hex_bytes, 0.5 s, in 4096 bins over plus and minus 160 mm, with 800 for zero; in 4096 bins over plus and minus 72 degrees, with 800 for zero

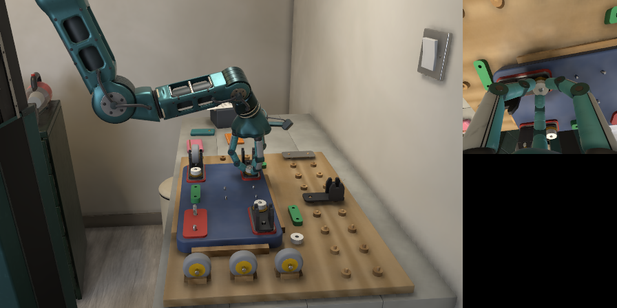R 45 447 952, 0 100 0, -60 -1 -80, 19, tips 0 -17 151, 16 9 152, -16 9 151. Base. Camera 1323, -1 40 92, 100 1 0

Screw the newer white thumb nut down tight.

807805806802808A91F8980085B7B678F7C77868607C278F800800800
